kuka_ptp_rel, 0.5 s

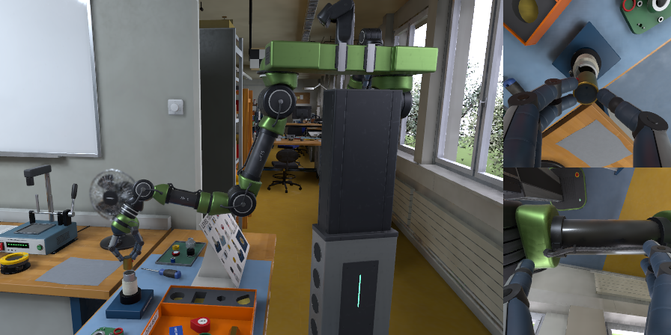R joints 6 79 132 4 108 -3, 238 -244 1626, 0 0 -100, 100 0 0, 126, tips 0 -75 146, 12 74 147, -12 74 147. L joints 88 14 91 -19 -69 -150, 62 751 1038, 0 0 -100, -46 89 0, 22, tips 0 20 145, 12 -19 146, -12 -19 146. Torso joints 828. Base. Camera -1096 528 1558, 97 -18 -18, -18 -98 1

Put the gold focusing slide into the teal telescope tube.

R: PTP_REL {A1 -0.07, A2 -0.05, A3 -0.05, A4 -0.04, A5 0.08, A6 0.05}
L: PTP_REL {A1 -0.21, A2 -0.60, A3 -3.84, A4 -0.79, A5 4.11, A6 1.83}
L: GRIP(7.6)
